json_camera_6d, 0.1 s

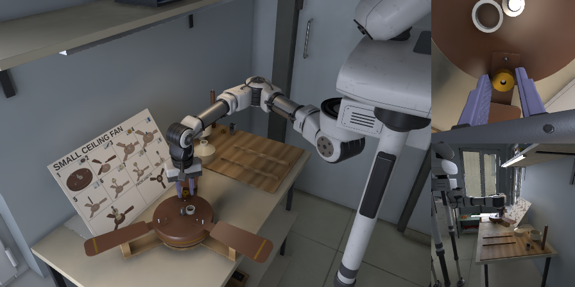R -100 162 1087, 2 83 55, -95 18 -24, 30. Base. Camera 1624, -2 -84 -55
{"arm": {"position": [-0.100, 0.162, 1.087], "rotation": [0.300, 0.523, -0.798, -0.954, 0.183, -0.239], "gripper": 0.030}, "base": [0.000, 0.000, 0.000]}

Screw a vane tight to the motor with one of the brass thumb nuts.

{"arm": {"position": [-0.100, 0.162, 1.088], "rotation": [0.743, 0.358, -0.566, -0.669, 0.421, -0.612], "gripper": 0.030}, "base": [0.000, 0.000, 0.000]}
